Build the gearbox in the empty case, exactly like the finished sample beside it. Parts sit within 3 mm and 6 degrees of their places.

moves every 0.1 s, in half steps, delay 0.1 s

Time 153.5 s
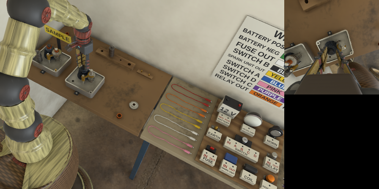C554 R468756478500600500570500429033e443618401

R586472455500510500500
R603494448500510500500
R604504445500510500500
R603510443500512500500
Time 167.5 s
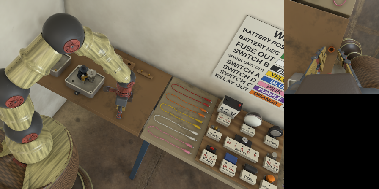C554 R520778423500600500485500401044e469625389

R500530500
R497520499
R497510499
hold
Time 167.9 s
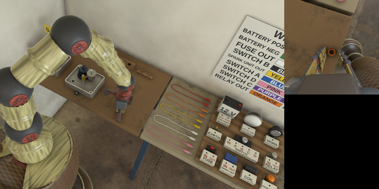C554 R520784423500600500485500401044e472627391

hold
R499496498500500500460
R499496498500500500460
R499496498500500500460
hold
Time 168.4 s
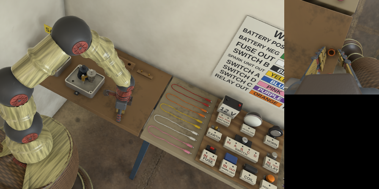C554 R520784423500600500485500401044e472627391

hold
R497498499500500500460
R497498499500500500464
hold
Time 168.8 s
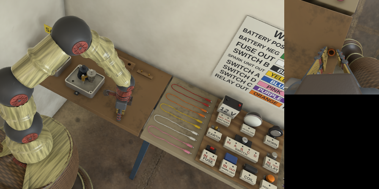C554 R520784423500600500485500401027e472627391

hold
hold
hold
hold
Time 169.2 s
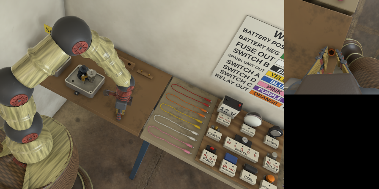C554 R520784423500600500485500401026e472627391

R498486501
R497470503
R487446513
R474432524
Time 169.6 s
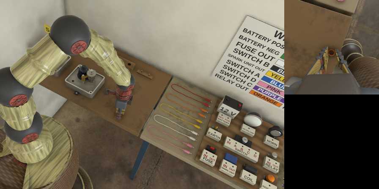C554 R520782423500600500485500401025e471626390

R457426540
R444430553
R437436564
R435444569501502502500
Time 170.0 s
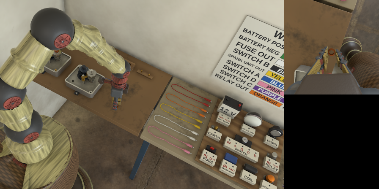C554 R510766433501600500485500401025e457618387

R432452568
R431456570
R429458571
R428462574
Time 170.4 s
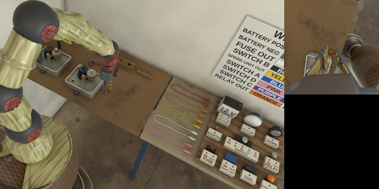C554 R498758445501600499484500401025e450616388

R428464574503502501500
R428468574
R428472574
R429478575
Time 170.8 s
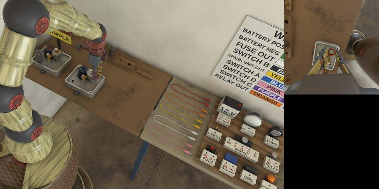C554 R483751461501600500483500401025e445614390

R433492570
R441506561
R461518539
R482520517
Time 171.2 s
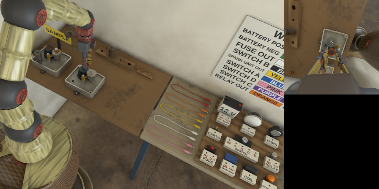C554 R470749475501600500483500401025e442616397

R497512503
hold
hold
hold
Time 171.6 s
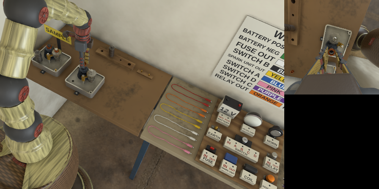C554 R467752478500600500483500401025e442617400

hold
hold
R501498497
hold
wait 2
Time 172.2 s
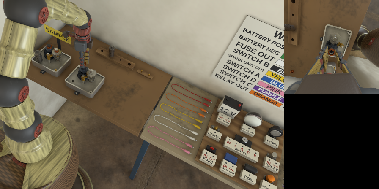C554 R467752478500600500483500401025e442617400

hold
hold
R502496495
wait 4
R499502498
R499506498
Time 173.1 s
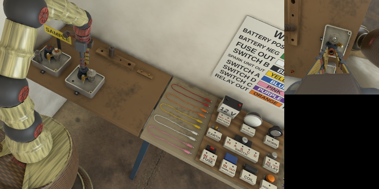C554 R467752478500600500483500401025e442617400

R499508498
R501508497
R501508497
R501506497
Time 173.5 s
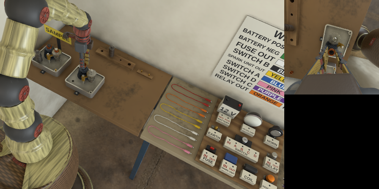C554 R467754478500600500483500401025e442618401

R499506498
R499506498
R501506496
R501506497
